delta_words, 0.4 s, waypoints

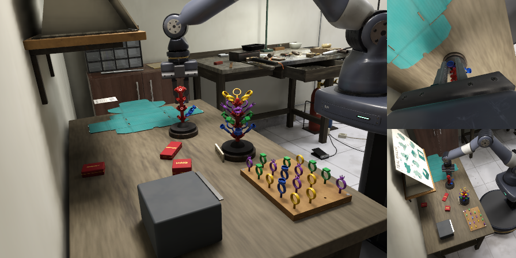R -53 253 918, 1 100 -2, 100 0 7, 21. Base. Camera 1151, -2 36 93, 100 6 0

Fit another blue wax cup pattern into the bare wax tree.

R down 4 near 3 tipaway 0 close 1 B500500500
